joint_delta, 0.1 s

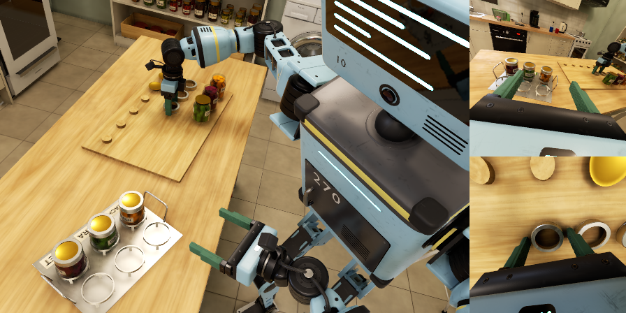R joints 116 117 -106 97 88 -77 -158, 201 -685 27, -1 1 -100, -65 -76 0, 73. L joints 96 34 -91 132 2 -35 73, 406 -83 200, 42 -89 -17, -91 -42 0, 92. Torso joints 437. Base. Camera 648 208 786, -48 -53 -70, -83 54 16

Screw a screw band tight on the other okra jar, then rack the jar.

R501503500502501504498476 B500500500
